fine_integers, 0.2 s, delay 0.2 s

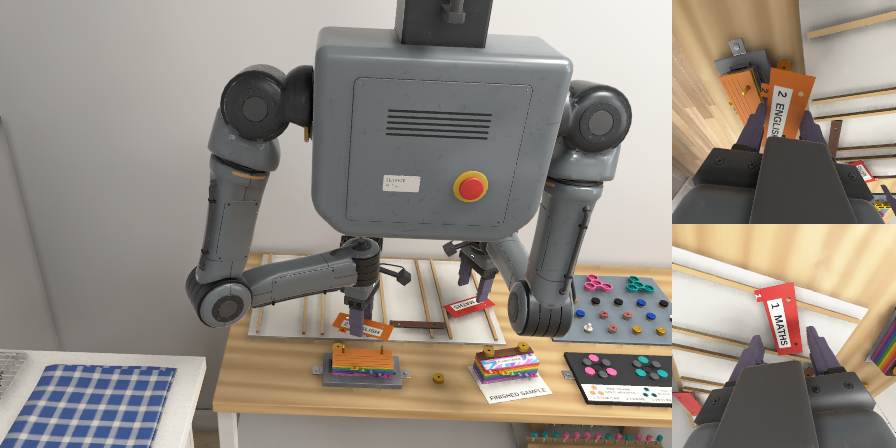R 369 -235 831, 2 1 -100, -89 -45 -3, 62. L 201 51 849, -6 -3 -100, 93 -38 -5, 49. Base. Camera -809 143 1692, 86 -2 -51, 0 -100 5
36909,-23472,83132,-26583,16311,-188,6223,20084,5113,84877,-25971,-17491,1116,4875,0,0,0

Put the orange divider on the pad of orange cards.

36924,-23482,83140,-26584,16312,-202,6223,14374,5359,84514,-21951,-21752,1172,4375,-3,0,0
